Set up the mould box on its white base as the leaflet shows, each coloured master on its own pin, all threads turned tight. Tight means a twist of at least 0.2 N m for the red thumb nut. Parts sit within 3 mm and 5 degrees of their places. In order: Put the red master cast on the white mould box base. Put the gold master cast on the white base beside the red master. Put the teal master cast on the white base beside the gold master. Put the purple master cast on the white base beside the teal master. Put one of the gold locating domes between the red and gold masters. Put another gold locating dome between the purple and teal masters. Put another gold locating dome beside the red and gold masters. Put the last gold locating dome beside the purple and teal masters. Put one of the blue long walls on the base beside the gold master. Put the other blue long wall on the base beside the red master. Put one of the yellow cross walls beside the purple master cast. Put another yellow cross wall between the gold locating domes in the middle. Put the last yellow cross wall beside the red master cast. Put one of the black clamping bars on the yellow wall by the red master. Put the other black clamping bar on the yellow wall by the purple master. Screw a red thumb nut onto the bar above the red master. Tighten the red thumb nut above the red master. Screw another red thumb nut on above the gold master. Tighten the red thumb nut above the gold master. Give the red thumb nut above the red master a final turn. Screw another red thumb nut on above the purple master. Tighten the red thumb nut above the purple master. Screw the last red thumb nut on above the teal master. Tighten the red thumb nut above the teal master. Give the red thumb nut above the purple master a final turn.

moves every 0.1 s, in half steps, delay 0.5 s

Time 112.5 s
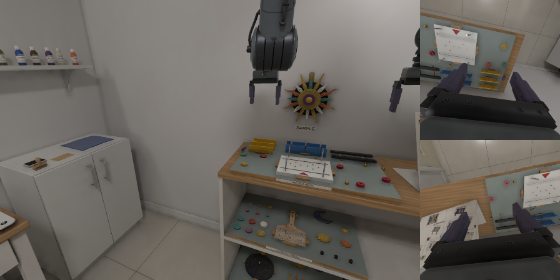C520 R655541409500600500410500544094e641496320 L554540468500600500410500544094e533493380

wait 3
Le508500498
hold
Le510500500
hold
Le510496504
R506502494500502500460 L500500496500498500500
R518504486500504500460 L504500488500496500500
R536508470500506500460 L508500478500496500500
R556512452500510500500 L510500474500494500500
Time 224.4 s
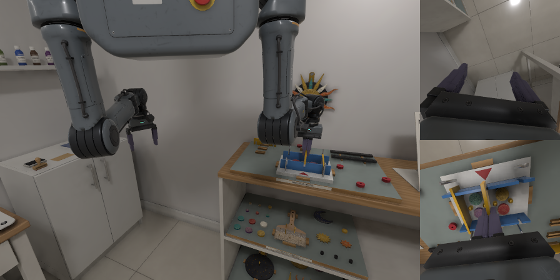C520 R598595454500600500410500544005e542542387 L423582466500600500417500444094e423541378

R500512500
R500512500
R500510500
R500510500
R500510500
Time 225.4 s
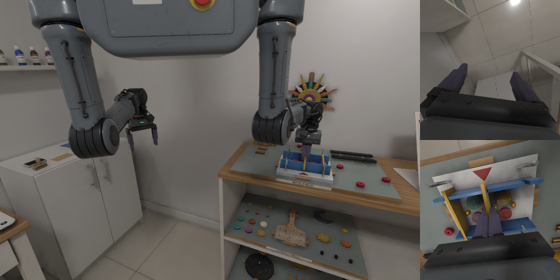C520 R598601454500600500410500544005e539542389 L423582466500600500417500444094e423541378

R500504500
hold
hold
R500500500
hold
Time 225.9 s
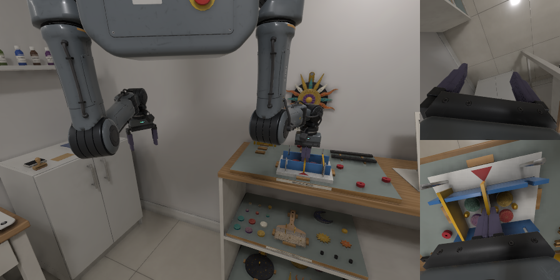C520 R598603454500600500410500544005e537542390 L423582467500600500417500444094e423541378

hold
hold
R500500500500500500510
R500500500500500500509
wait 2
R500496500
R500484500
R500468500
R500440500498498501500
R497422514498490501500
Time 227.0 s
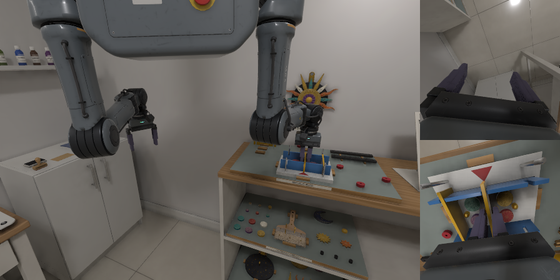C520 R598603454500600500410500544014e537542391 L423582466500600500417500444094e423541378

R487446548500472500500
R474478584501452502510
R468494599501444502500
R470498598500442500500
R472500596500442500500
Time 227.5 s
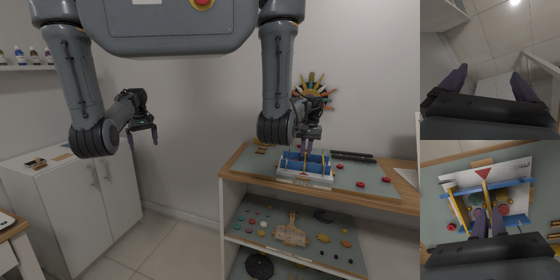C520 R598593455500600500409500542014e541542387 L423582466500600500417500444094e423541378

R470500598500442500500
R468498599500442500500
R468498599501444502500
R470500598503444501500
R470500598503442501500
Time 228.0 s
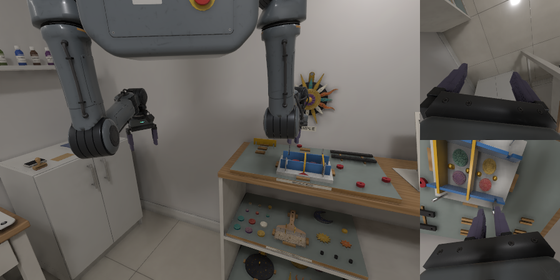C520 R591588478500600499400500496024e548541398 L423582466500600500417500444094e423541378

R470500598500442500500
R470500598502444499500
R471504592503446501500
R475512578501452502500
R485528549500472500500
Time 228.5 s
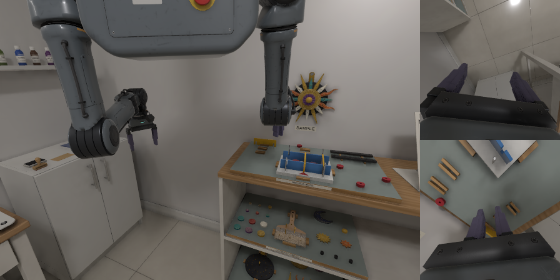C520 R583588506500600499417500444024e551538419 L423582467500600500417500444094e423541378

R494538518502490499500
R500538500
R501530497
R500516500
hold
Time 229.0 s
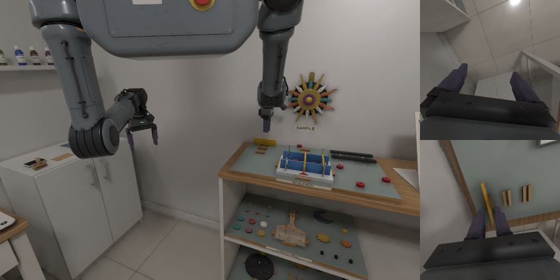C520 R576590530500600499454499411024e553526442 L423582467500600500417500444094e423541378

hold
R500500500
R500502500
R498514501
R497526499
